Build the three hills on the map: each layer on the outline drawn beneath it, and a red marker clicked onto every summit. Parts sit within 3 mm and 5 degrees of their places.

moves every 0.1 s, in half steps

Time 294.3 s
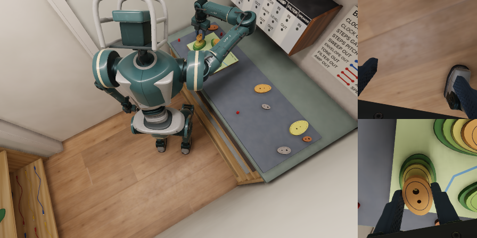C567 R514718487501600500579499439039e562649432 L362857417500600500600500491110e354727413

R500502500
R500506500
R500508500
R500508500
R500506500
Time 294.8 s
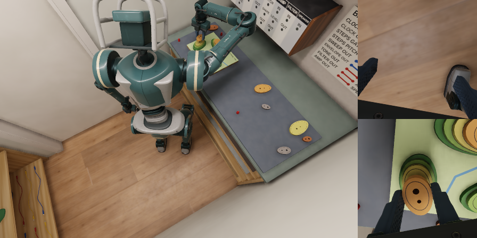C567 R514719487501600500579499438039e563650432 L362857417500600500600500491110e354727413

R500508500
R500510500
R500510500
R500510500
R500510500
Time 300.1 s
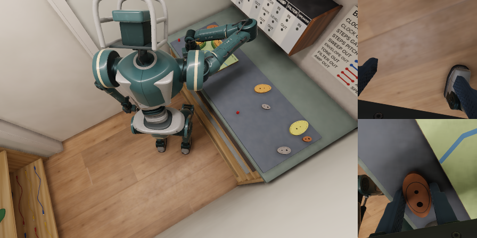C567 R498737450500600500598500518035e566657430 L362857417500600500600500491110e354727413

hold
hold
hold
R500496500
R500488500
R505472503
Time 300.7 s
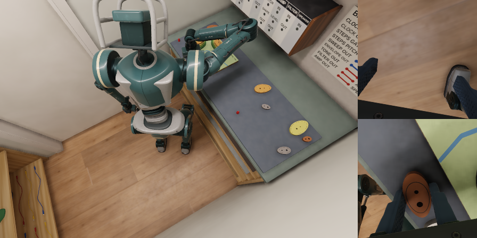C567 R498735450500600500598500518035e566657429 L362857417500600500600500491110e354727413

R512456508500498500500e509474484
R530440518500494500500e520468467
R553428530500492500500
R574428542498490500500
R586434552498488500500
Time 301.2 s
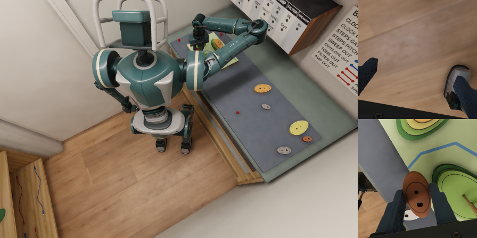C567 R512718459500600500597500525035e573651419 L362857417500600500600500491110e354727413

R590450553500488500500
R592468553502488498500
R595486555500488498500
R590498553500486500500e507500484
R578508546502488500500e503502493
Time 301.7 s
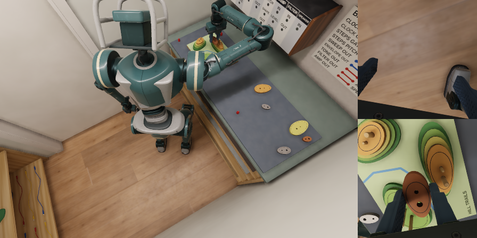C567 R537712473500600499593501536035e577651410 L362857417500600500600500491110e354727413

R562514537502492498500
R540516525502494498500
R519512513
hold
R502502500
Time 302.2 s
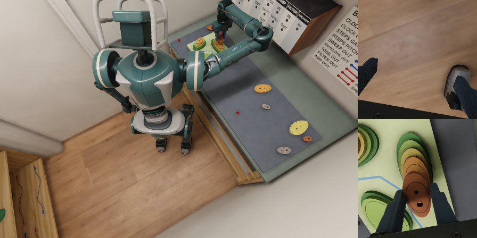C567 R544715477501600500592499540035e577653410 L362857417500600500600500491110e354727413

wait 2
R498500500
R498502500
R500504500
R500506500
R500506500
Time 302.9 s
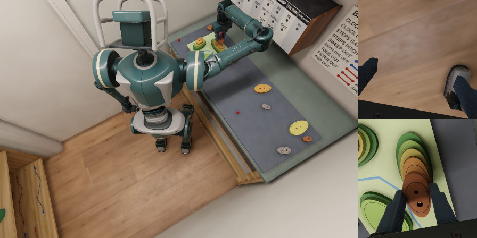C567 R544716477501600500592499539035e577653410 L362857417500600500600500491110e354727413

R500506500
R500508500
R500508500
R500510500
R500510500
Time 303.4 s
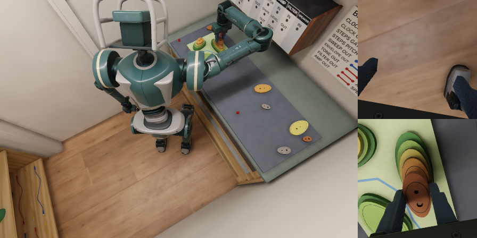C567 R544718477501600500592499540035e577654411 L362857417500600500600500491110e354727413

R500510500
R500510500
R500510500
R500510500
R500510500
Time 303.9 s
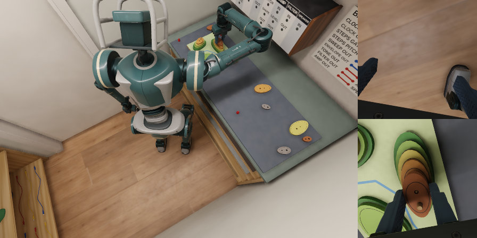C567 R544721477501600500592499540035e577655411 L362857417500600500600500491110e354727413

R500510500
R500510502
R500508502
R500508500
R500506500500500500500
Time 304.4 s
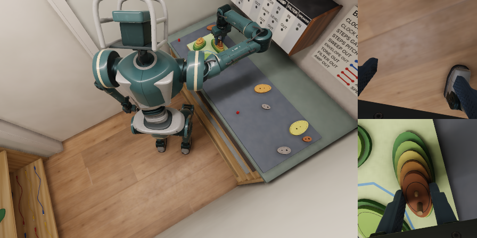C567 R544723477501600500592499540035e577656411 L362857417500600500600500491110e354727413

hold
hold
R500500500500500500510
R500500500500500500509
hold
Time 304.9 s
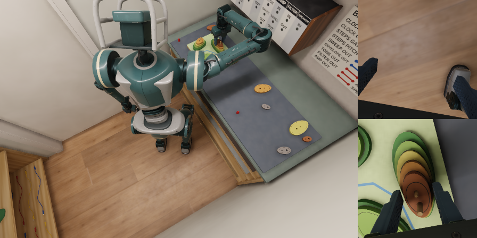C567 R544723477501600500592499539044e577656411 L362857417500600500600500491110e354727413

hold
R500498500
R500494500
R500484500
R500468500
R500458502
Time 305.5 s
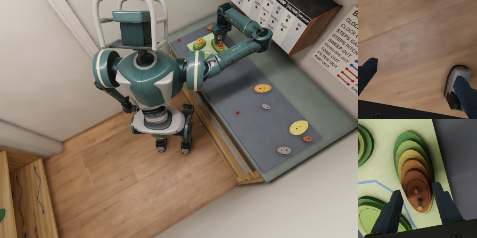C567 R544720477501600500592499539044e577655411 L362857417500600500600500491110e354727413

R500456500
R500464500
R500478500
R500490500
hold
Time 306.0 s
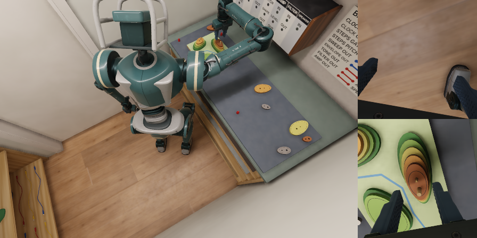C567 R544712478501600500592499539044e577653410 L362857417500600500600500491110e354727413

hold
hold
B497498496
B491492484
B481484467
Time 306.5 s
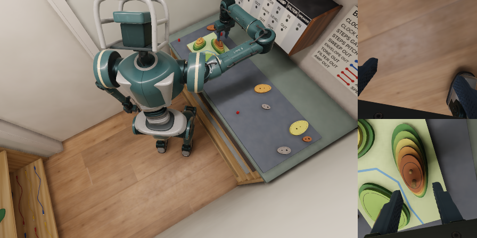C567 R549712472501600499593499536044e579653406 L366857417500600500599500488110e356727414

B472478453
B467474445
B466472442
B468474446
B473479455
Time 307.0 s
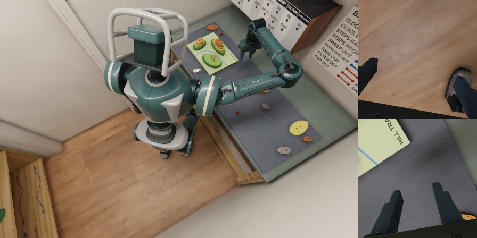C567 R580712430500600500599500517044e595653361 L388857414500600500595500468110e377727413

B482486469
B492493485
R499500504498500500500
hold
hold
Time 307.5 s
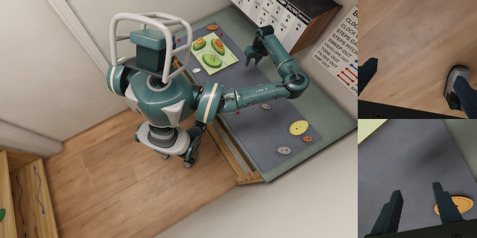C567 R584711421500600499599500513044e597653348 L392857413500600500593500464110e383727412

hold
hold
hold
R503500495500502500537
R509500486500506500500
R523500463500514500500
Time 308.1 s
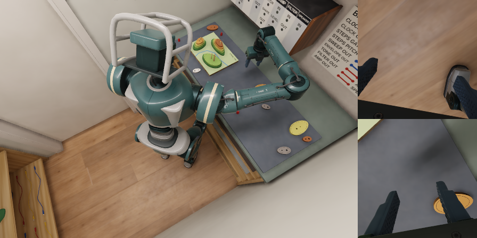C567 R585712419500600499600500509059e597653346 L392857413500600500593500464110e383727412

R539500439500522500500
R555500416500530500500
R564500400500536500500
R568500393500538500500
R570500390500540500500
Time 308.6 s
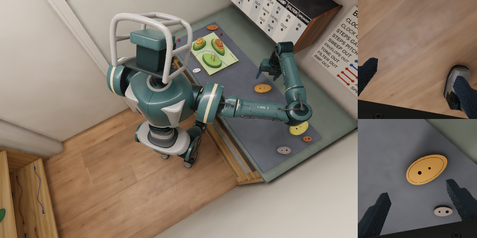C567 R601711394500600500598500478081e597661321 L392857413500600500593500464110e383727412

R572500392498540500500
R572502392498540500500
R570506392498538498500e467542429
R570514390498538498500e464542434
R570524392500540500500e464538444
